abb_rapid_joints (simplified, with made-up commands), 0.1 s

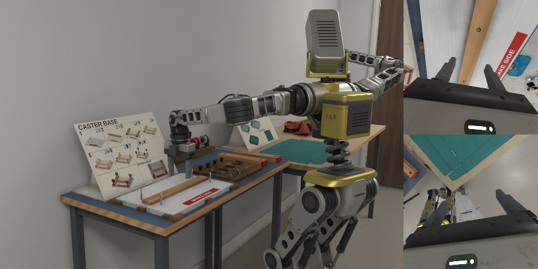R joints 23 110 0 114 -62 103 -157, 291 -408 319, 0 0 -100, 0 -100 0, 110. L joints 90 113 -102 107 86 -79 -72, 230 553 81, 0 0 -100, -92 -40 0, 66. Torso joints 397. Base. Camera -991 1247 506, 82 -53 -19, -54 -84 0
T_ROB_R: MoveAbsJ [22.8,110.2,0.2,114.0,-62.5,103.1,-156.9], v10, fine, tool0;
T_ROB_R: g_MoveTo 110.0;
T_ROB_L: MoveAbsJ [90.2,113.2,-101.8,106.9,86.4,-78.7,-72.4], v10, fine, tool0;
T_ROB_L: g_MoveTo 66.3;
Set_torso [396.6];
Set_base [0.0,0.0,0.0];

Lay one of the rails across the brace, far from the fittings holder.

T_ROB_R: MoveAbsJ [22.8,110.2,0.1,114.1,-62.6,103.0,-156.8], v10, fine, tool0;
T_ROB_L: MoveAbsJ [92.3,110.8,-101.3,112.3,86.1,-81.9,-57.5], v300, fine, tool0;
